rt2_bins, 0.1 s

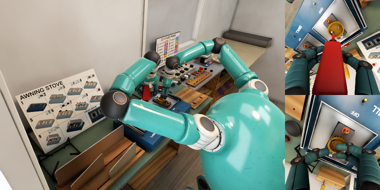R 500 -24 117, 15 -2 -99, -66 74 -12, 13, tips 0 -16 130, 12 15 130, -12 14 131. L 454 167 226, 27 -17 -95, 55 84 1, 35, tips 0 26 145, 12 -26 146, -12 -26 146. Base. Camera -137 725 752, 62 -56 -55, -64 -76 5

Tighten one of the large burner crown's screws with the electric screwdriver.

0 128 128 128 128 128 128 228 128 128 128 128 128 128 128 128 128 128 128 128 128 128 128 213 128 128 128 128 128 128 128 128 128 128 128 128
